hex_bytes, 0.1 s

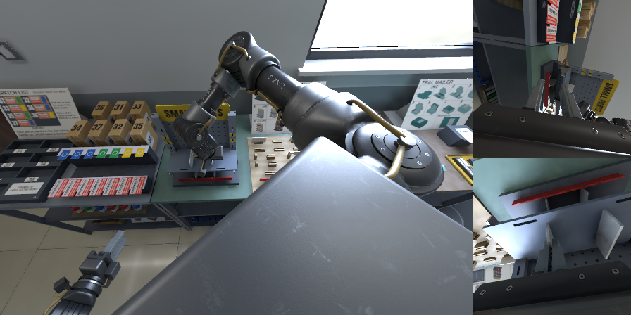R -111 616 415, -1 92 38, -100 0 -4, 3. L -386 607 87, 2 42 91, 13 -90 41, 30. Base. Head -41 56. Camera 794, 0 83 56, 100 0 0

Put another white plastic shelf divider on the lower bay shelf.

800800800800800800D62800800800800800800BA5800800800800800
